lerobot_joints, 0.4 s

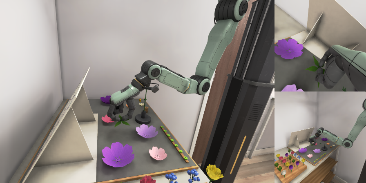R joints -35 10 100 -8 -74 13, 550 320 80, 0 1 -100, 93 38 1, 0, tips 22 41 129, 25 67 131, 8 54 78, -14 50 69. Torso joints 754. Base. Camera 437 836 391, 9 -95 -31, -99 -13 9
{"j1.pos": -35.0, "j2.pos": 10.3, "j3.pos": 100.1, "j4.pos": -7.8, "j5.pos": -73.8, "j6.pos": 12.7, "grip.pos": 0, "thumb_x.pos": 22.1, "thumb_y.pos": 41.3, "thumb_z.pos": 129.2, "index_x.pos": 25.2, "index_y.pos": 66.7, "index_z.pos": 131.1, "middle_x.pos": 8.2, "middle_y.pos": 53.6, "middle_z.pos": 77.7, "ring_x.pos": -13.6, "ring_y.pos": 50.0, "ring_z.pos": 69.4, "t1.pos": 754.1, "forward.pos": 0.0, "left.pos": 0.0, "turn_left.pos": 0.0}

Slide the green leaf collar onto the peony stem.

{"j1.pos": -30.0, "j2.pos": 8.3, "j3.pos": 117.9, "j4.pos": -4.5, "j5.pos": -89.4, "j6.pos": 6.4, "grip.pos": 0, "thumb_x.pos": 23.1, "thumb_y.pos": 46.2, "thumb_z.pos": 126.9, "index_x.pos": 25.8, "index_y.pos": 62.9, "index_z.pos": 129.3, "middle_x.pos": 8.2, "middle_y.pos": 53.7, "middle_z.pos": 77.6, "ring_x.pos": -13.6, "ring_y.pos": 50.1, "ring_z.pos": 69.3, "t1.pos": 754.1, "forward.pos": 0.0, "left.pos": 0.0, "turn_left.pos": 0.0}
